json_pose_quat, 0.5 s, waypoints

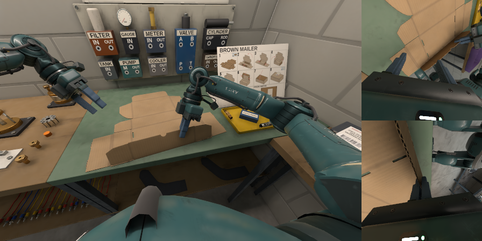R 405 -88 53, -35 36 -86, -93 -11 34, 3. L 517 199 141, -21 -51 -84, -47 -70 54, 76. Base. Head -13 42. Camera 110 -18 397, 72 -16 -67, -22 -98 0
{"right": {"position": [0.405, -0.088, 0.053], "rotation": [0.007, -0.698, 0.667, 0.260], "gripper": 0.003}, "left": {"position": [0.517, 0.199, 0.141], "rotation": [0.284, 0.921, -0.265, -0.030], "gripper": 0.076}, "base": [0.000, 0.000, 0.000], "head": [-0.219, 0.740]}

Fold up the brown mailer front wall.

{"right": {"position": [0.405, -0.090, 0.037], "rotation": [-0.130, -0.647, 0.654, 0.369], "gripper": 0.000}, "left": {"position": [0.537, 0.226, 0.132], "rotation": [0.385, 0.910, -0.133, -0.074]}}
